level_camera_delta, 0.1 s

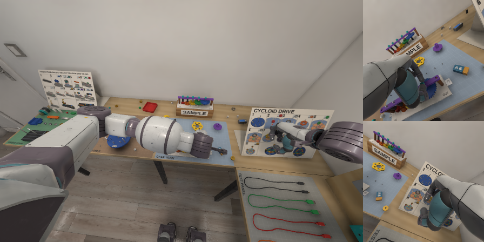R 425 496 279, 0 100 0, 14 0 99, 11, tips 24 36 133, 26 80 135, 9 54 93. L 106 636 343, 0 100 1, -10 1 -100, 0, tips 25 -43 133, 27 -72 135, 9 -56 79. Base. Head 9 50. Camera 708, 0 76 64, 100 0 0

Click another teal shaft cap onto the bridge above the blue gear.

R500500500500500500501t500500500i500500500m500500500 L500502500500500500499t501492497i501506497m500500500 B500500500
